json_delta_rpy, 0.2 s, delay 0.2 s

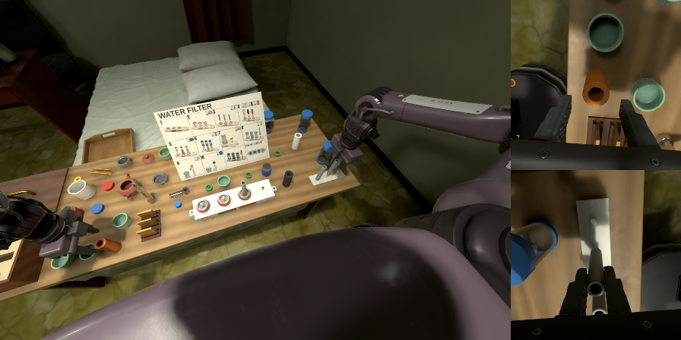R 413 -460 891, 0 0 -100, -100 0 0, 17. L 386 422 901, -1 0 -100, 100 0 -1, 53. Base. Camera 122 -22 1482, 51 -17 -84, -31 -95 0

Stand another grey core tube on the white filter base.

{"right": {"position": {"x": 1.4, "y": 19.1, "z": 38.9}, "grip": 0.11}}
